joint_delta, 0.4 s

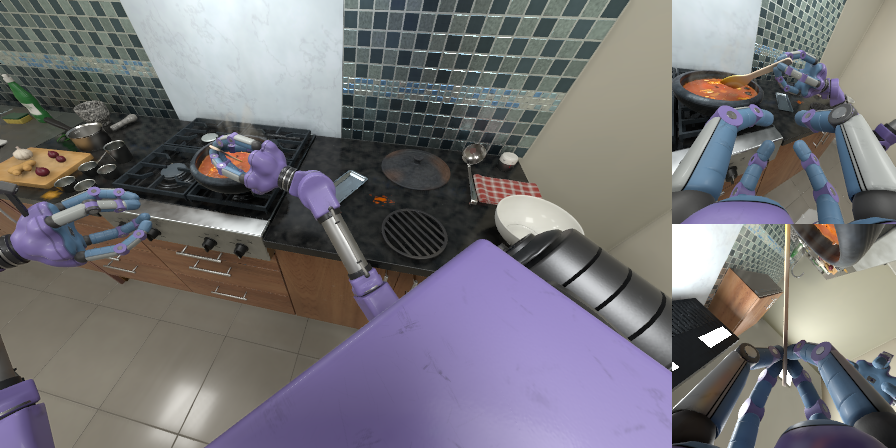R joints 8 0 114 73 -44 -125, 697 -113 265, 82 54 18, -56 83 3, 6, tips 0 -11 179, 14 2 178, 1 14 178, -12 0 177. L joints 31 15 84 133 -111 124, 647 111 214, 7 -99 -12, -46 -14 88, 50, tips 0 35 179, 34 0 179, 0 -34 179, -34 0 179. Camera 84 -44 604, 54 -37 -76, -57 -82 0

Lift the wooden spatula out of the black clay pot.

R505506496520383404494t502520487i473489482m494474483r524504483 L500500500500500500499t500500500i500500500m500500500r500500500
